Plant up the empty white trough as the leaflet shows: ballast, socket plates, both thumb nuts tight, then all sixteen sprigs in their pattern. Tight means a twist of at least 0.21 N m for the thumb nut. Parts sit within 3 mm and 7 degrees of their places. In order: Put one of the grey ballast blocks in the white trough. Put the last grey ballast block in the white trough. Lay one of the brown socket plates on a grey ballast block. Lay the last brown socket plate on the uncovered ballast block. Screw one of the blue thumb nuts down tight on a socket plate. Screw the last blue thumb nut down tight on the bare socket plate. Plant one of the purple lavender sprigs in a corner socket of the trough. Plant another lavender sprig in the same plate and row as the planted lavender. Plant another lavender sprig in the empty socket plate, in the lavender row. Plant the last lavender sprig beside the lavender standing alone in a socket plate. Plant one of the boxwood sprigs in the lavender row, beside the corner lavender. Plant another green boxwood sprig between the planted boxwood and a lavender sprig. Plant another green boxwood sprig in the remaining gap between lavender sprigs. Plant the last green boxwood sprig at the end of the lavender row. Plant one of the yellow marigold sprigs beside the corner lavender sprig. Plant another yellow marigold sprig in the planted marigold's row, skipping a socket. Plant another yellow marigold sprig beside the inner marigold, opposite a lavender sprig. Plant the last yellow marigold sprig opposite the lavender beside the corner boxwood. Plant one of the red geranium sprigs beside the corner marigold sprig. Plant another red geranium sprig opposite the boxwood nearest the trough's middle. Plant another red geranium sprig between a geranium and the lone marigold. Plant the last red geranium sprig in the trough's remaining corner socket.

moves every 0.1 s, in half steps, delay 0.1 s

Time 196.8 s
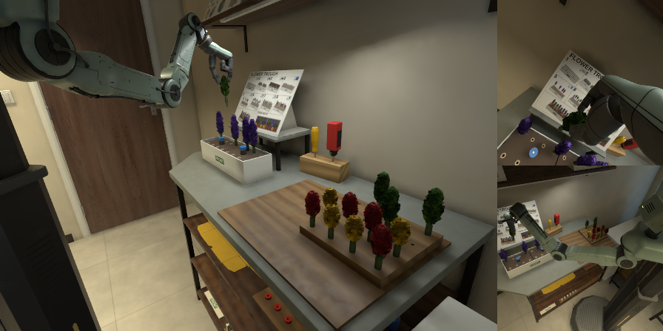C522 R468519570503600506585495553020t519530648i520583650m508554576r487551567e423518484

R477616540499498502500
R489624521499498502500
R498618509496500501500
R502596501496500501500
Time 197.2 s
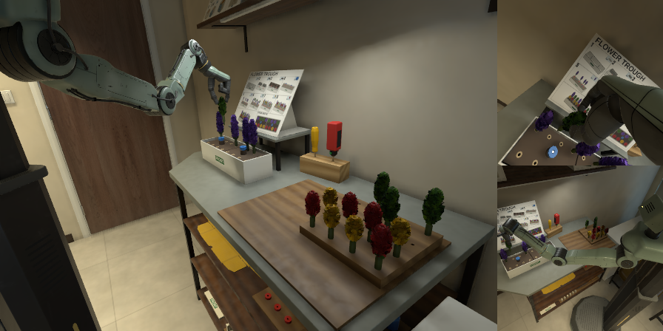C522 R464541576501600503584497554020t519530648i520583650m508554576r487551567e419525482

R502568500497500503500
R502536500
hold
R501500498500500500500
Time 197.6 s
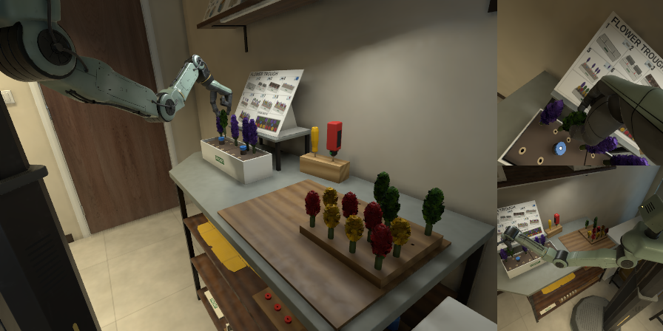C522 R464554576500600500584500554020t519530648i520583650m508554576r487551567e419530480

hold
R500502500
R502510500
R502520500
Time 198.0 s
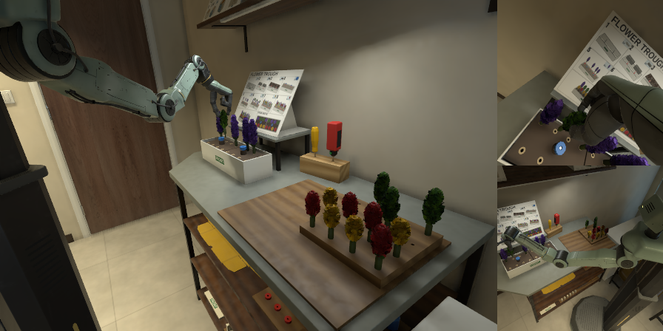C522 R464555576500600500584500554020t519530648i520583650m508554576r487551567e419531480

R502522500
R500518500
R500518500
R500518500
